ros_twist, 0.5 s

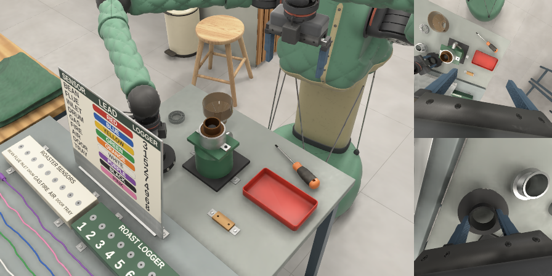R 773 -240 61, 0 0 -100, -83 -55 0, 58. L 632 112 432, 0 0 -100, 0 100 0, 110. Camera 1343 394 989, -55 -42 -72, -56 83 -5

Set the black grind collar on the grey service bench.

right_twist: {linear: {x: 0.001, y: 0.000, z: -0.044}, angular: {x: 0.01, y: 0.01, z: -0.02}}
right_gripper: {position: 0.078}
left_twist: {linear: {x: -0.001, y: 0.001, z: 0.001}, angular: {x: 0.00, y: 0.00, z: 0.00}}
left_gripper: {position: 0.110}
